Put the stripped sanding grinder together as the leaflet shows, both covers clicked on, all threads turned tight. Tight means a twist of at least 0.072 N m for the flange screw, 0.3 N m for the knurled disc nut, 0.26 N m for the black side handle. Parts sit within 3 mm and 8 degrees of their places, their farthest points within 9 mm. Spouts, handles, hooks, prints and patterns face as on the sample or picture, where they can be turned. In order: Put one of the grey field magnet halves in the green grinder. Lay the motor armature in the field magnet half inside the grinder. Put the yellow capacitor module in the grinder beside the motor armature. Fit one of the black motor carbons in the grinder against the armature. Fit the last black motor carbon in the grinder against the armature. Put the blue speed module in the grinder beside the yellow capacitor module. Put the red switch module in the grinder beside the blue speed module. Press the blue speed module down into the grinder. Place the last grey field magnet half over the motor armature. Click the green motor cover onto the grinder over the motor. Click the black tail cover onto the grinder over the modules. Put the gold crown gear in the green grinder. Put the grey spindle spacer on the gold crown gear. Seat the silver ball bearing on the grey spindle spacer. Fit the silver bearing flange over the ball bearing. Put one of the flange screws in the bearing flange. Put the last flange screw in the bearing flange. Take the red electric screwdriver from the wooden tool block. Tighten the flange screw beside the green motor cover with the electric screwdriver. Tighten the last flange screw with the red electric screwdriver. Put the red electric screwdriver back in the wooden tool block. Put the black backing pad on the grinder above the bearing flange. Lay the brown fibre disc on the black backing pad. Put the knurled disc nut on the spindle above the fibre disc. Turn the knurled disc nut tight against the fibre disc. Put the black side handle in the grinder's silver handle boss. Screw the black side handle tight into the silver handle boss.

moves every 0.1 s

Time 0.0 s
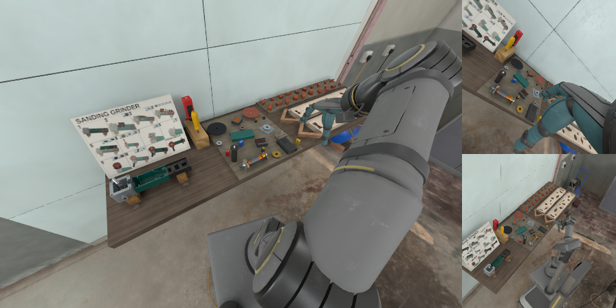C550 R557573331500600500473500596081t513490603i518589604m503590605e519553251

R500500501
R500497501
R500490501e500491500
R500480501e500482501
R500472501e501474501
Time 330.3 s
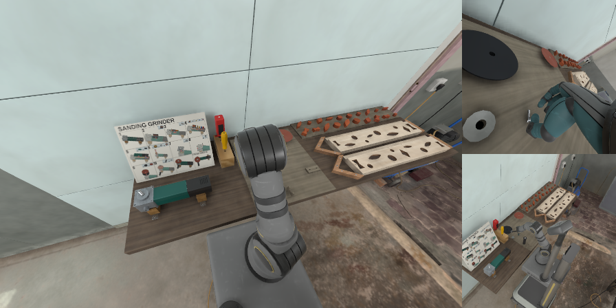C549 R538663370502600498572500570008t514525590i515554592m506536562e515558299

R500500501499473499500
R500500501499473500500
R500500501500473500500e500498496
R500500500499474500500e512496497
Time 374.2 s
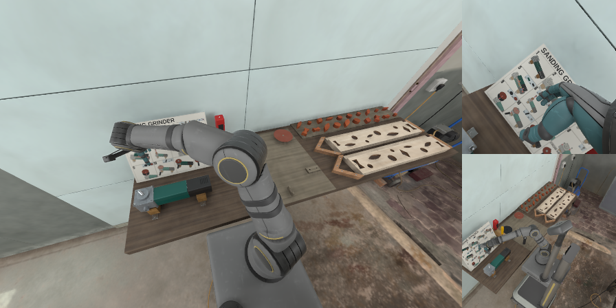C549 R421618349500600499459501591060t513503604i518575606m503575605e507560297

R546481562501503500500e518497509
R549481560501503500500e519497507
R553481556500503500500
R556482553500503500500
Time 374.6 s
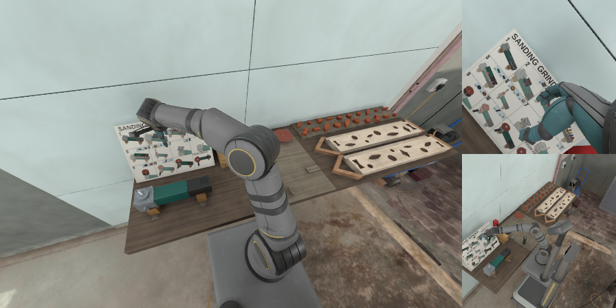C549 R435612367500600500462500592060t513503604i518575606m503575605e513559300

R560482550500503500500
R563483545500503500500e529498508
R566485541500503500500e534499509
R569488537500503500500e539500509
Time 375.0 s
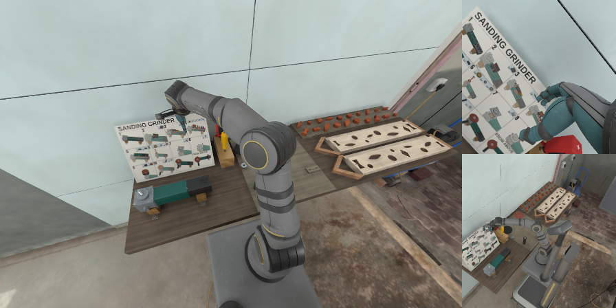C549 R453607381500600500464500593060t513503604i518575606m503575605e521558303

R571490534500503500500e541501509
R572493533500504500500e542504510
R570496534500504500500e541508513
R561501539500504500500e534515520
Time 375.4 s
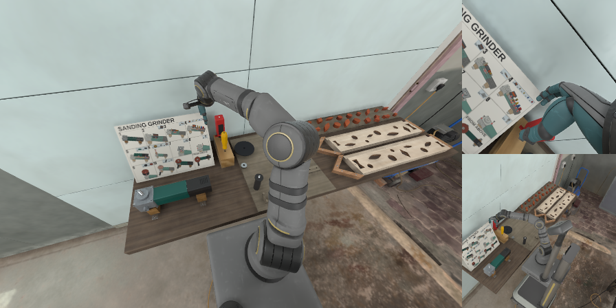C549 R474605392500600500468500595060t513503604i518575606m503575605e533559306

R548505542500504500500e523520525
R531511537500504500500
R517515529
R507513517
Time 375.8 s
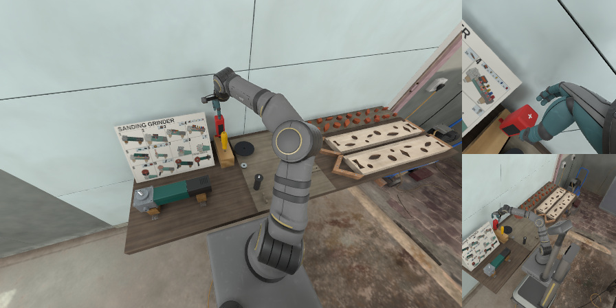C549 R486607403500600499471501596060t513503604i518575605m503575605e538565313

hold
hold
hold
hold
hold
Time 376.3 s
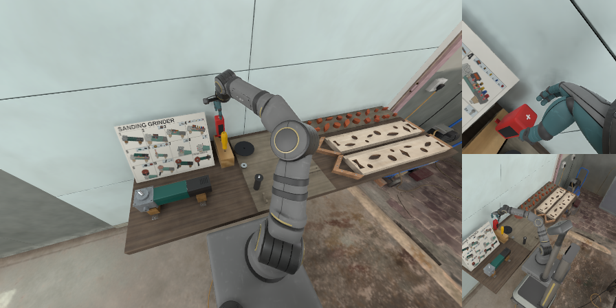C549 R487609405500600500472500596060t513503604i518575606m503575605e538566315

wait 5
R500504499
R501511499
R501521499
R501530500
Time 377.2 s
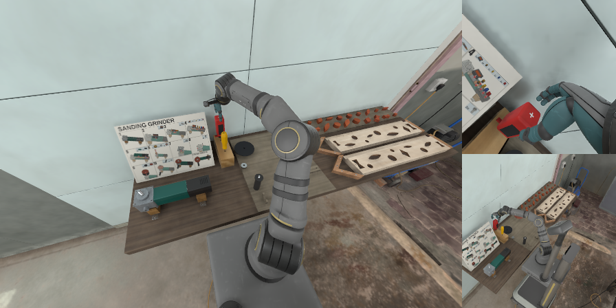C549 R487613405500600500472500596060t513503604i518575606m503575605e539566314

R500536500
R500538500
R501533500
R500526500
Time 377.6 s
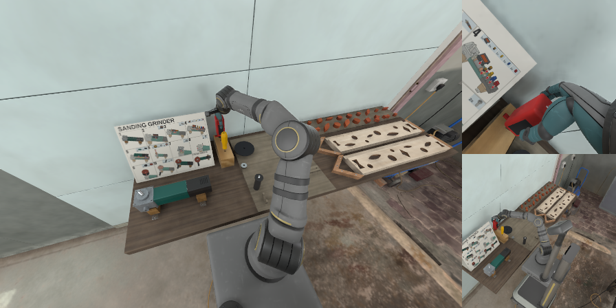C549 R487624405500600500472500596060t513503604i518575606m503575605e540568316

R500516500
hold
hold
Rt500504500i500498500m500497500
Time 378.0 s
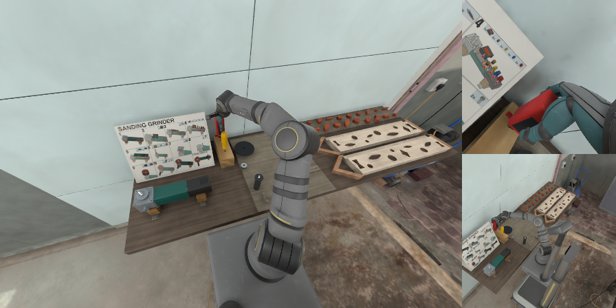C549 R487627405500600500472500596060t513503604i518575606m503575605e540568316

Rt500506500i500496500m500495500
Ri500496500m500495500
Rt500505500i500496500m500495500
Rt500505500i500496500m500495500
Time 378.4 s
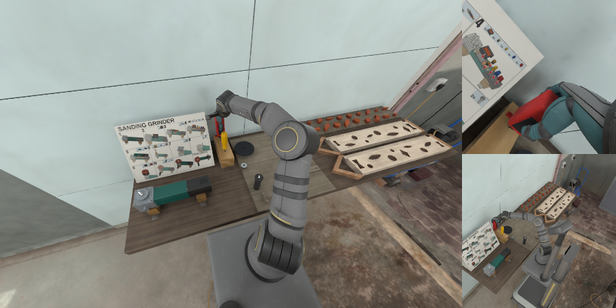C549 R487627405500600500472500596048t513509604i518570605m503570605e540568316

Rt500505500i500495500m500495500
Rt500504500i500495500m500495500
Rt500504500i500495500m500495500
Rt500499500i500495500m500495500
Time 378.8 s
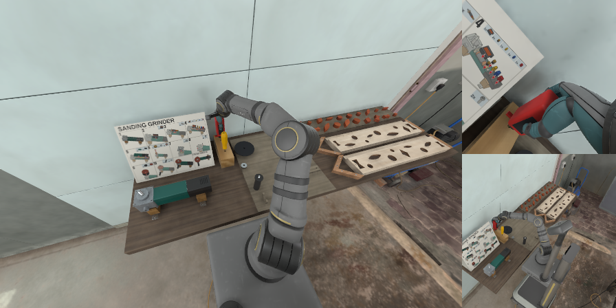C549 R487627405500600500472500596040t513512605i518565606m504565606e540568316

Ri500495500m500500499
Rt500506499m500498499
Rt501521497i500491498m500495499
Rt502532491i499484495m500490497
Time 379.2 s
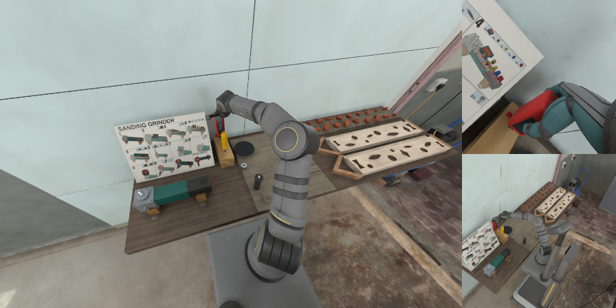C549 R487627405500600500472500596037t513514604i518563606m503564605e540568316

Rt503533490i499480494m500489497
Rt503533489i499478493m500487496
Ri500478494
hold
hold
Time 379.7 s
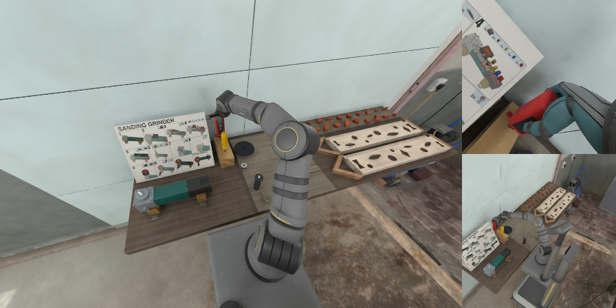C549 R487627405500600500472500596036t513515604i518563605m503563605e540568316

hold
R501489500
R500477500
R500458500
R500443499
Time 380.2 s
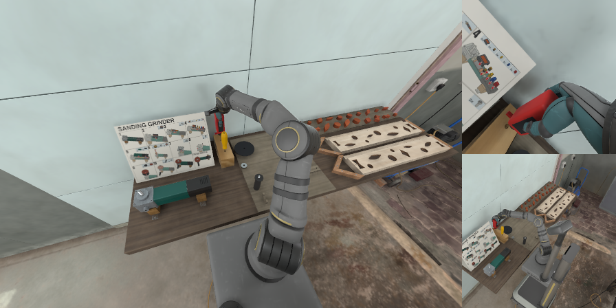C549 R488621402500600500474500596036t513515604i518563605m503563605e540568312

R500430499
R500424499
R499421498
R497421496
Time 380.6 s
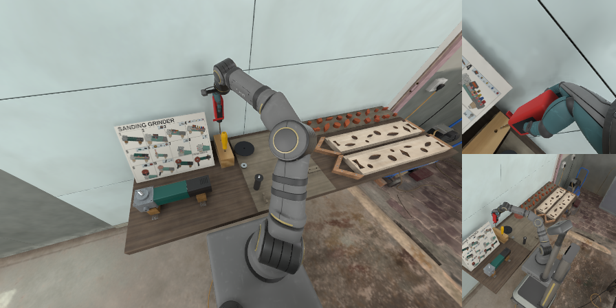C549 R486598405500600500472500596036t513515604i518563605m503563605e537566315

R493423492
R488426486
R480434475
R471445464
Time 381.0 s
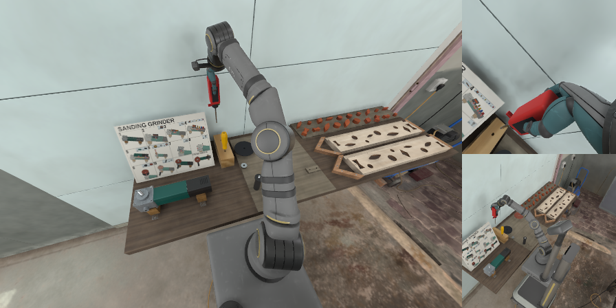C549 R484577398500600500473500596036t513515604i518563605m503563605e527568313

R462463454
R456479448500501500500
R453495445e505474467
R452507443e506474465
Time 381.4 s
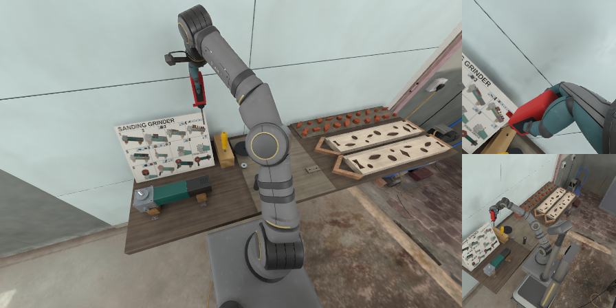C549 R469570385500600500472500596036t513515604i518563605m503563605e523563310

R453515443e504478466
R453520444
R453522445
R453524445
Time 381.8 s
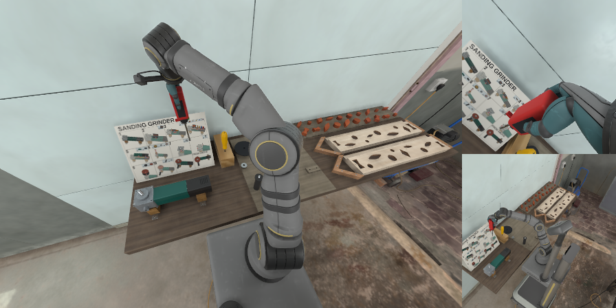C549 R454576368500600500473500596036t513515604i518563605m503563605e523557301

R453524445
R454525445
R454525445
R454525446
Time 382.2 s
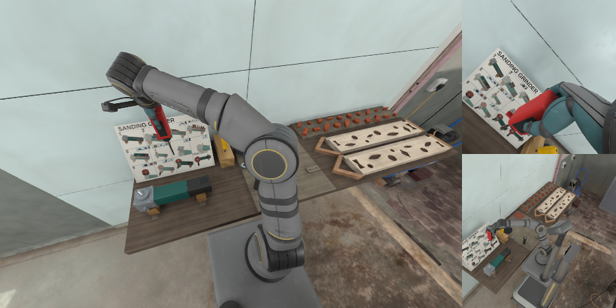C549 R440584351500600500473500596036t513515604i518563605m503563605e520555296

R453525446
R454525447
R456524449
R461523454500501500500
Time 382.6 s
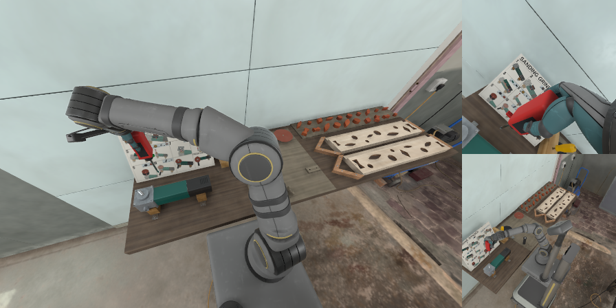C549 R426592335500600500473500596036t513515604i518563605m503563605e513557296

R471522465
R481520476
R491515488
hold
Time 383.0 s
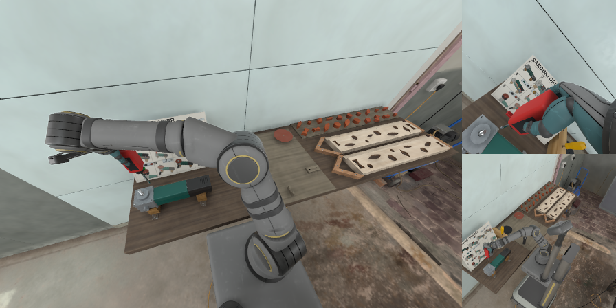C549 R419598328500600500473500596036t513515604i518563605m503563605e507559296

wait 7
R502498501
hold
hold
hold
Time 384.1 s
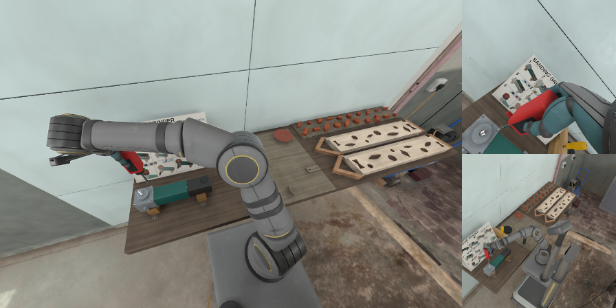C549 R419598328500600500473500596036t513515604i518563605m503563605e507559296

R502501501
R503504501
R503506501
R503506501
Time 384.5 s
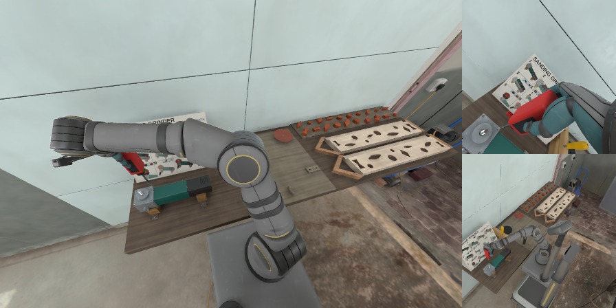C549 R419600328500600500473500596036t513515604i518563605m503563605e507559296

R502503500
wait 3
R501499501
hold
R501501501
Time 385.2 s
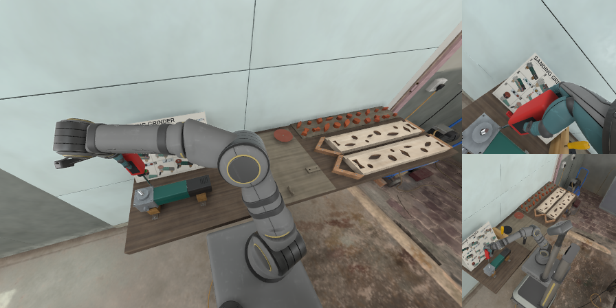C549 R419601328500600500473500596036t513515604i518563605m503563605e507559296

R501502501
R501504500
R502504500
R502504500
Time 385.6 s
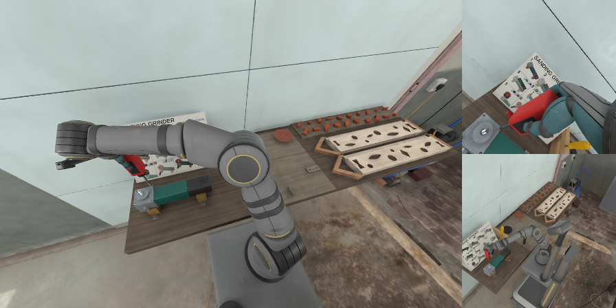C549 R419602328500600500473500596036t513515604i518563605m503563605e507559296

R501506501500501500500
R501507501
hold
R501507501
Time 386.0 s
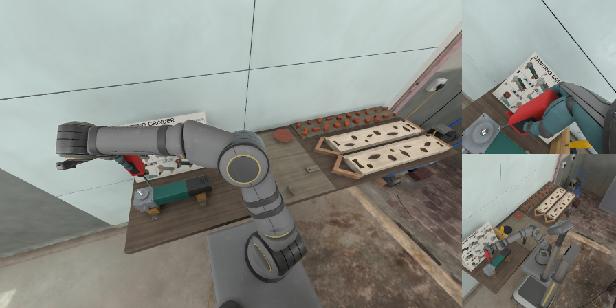C549 R419602328500600500474500597036t513515604i518563605m503563605e507559297

hold
hold
hold
hold
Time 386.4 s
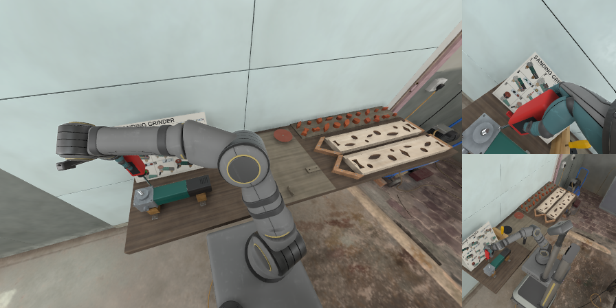C549 R419602328500600500474500597036t513515604i518563605m503563605e507559297

hold
hold
R501507501499501500500
hold
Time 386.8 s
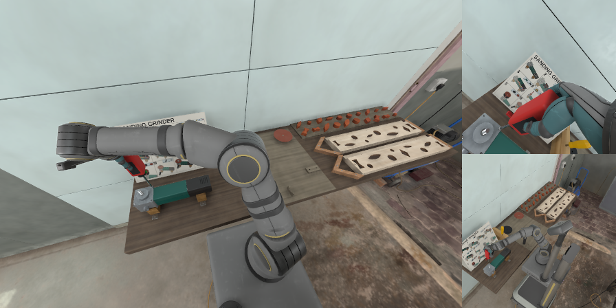C549 R419602328499600500474500597036t513515604i518563605m503563605e507559297

hold
hold
hold
R501506502500501499500
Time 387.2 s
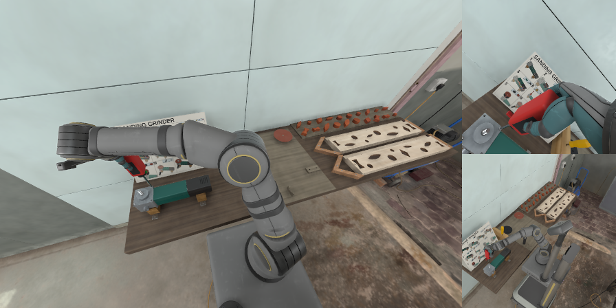C549 R419603328499600500475500597036t513515604i518563605m503563605e507559296

hold
Rt502532490m501487496
R500506501
hold
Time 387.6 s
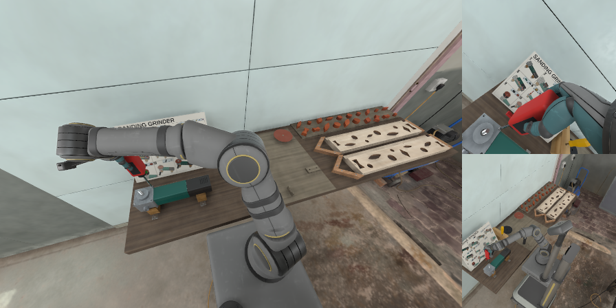C549 R419603328499600500476500597036t512515604i518563605m504563605e507559297

hold
hold
R501506502
hold
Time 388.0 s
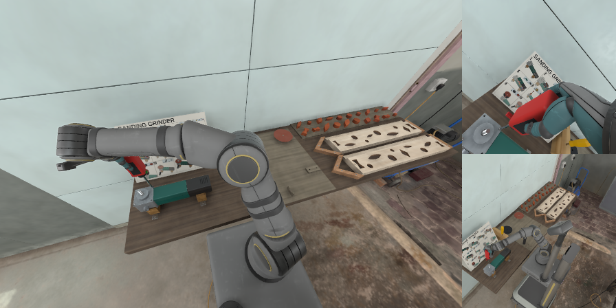C549 R419603328499600500476500597036t510514604i518562605m504563605e507559297

hold
R501505502499501499500t507533489i498480494m500486496
hold
R500499501500500500500t511533489
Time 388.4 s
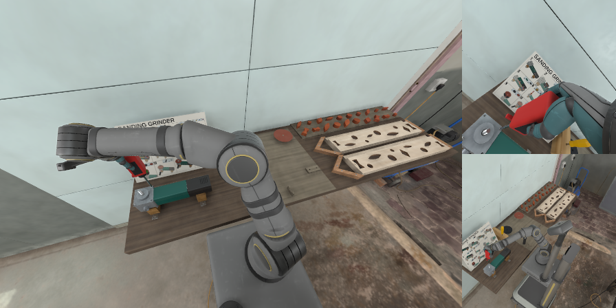C549 R419603328500600500475500597036t506514604i518561605m505564605e507559297

hold
Rt514533490i499482495
Rt516534490
Rt519534489
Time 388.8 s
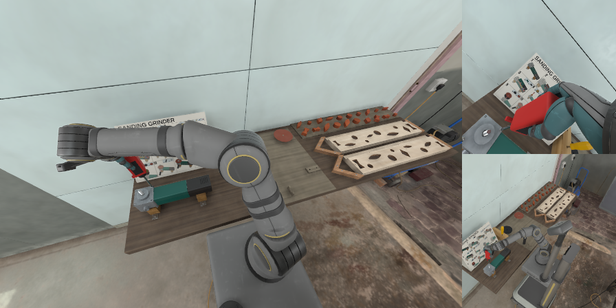C549 R419603328499600501473499596035t504514604i518560605m506564605e508559296

hold
R503499502499501499500t520534489
R503498502500499499500
R502498502500496500500t521535488m498485495
R502498501500494500500
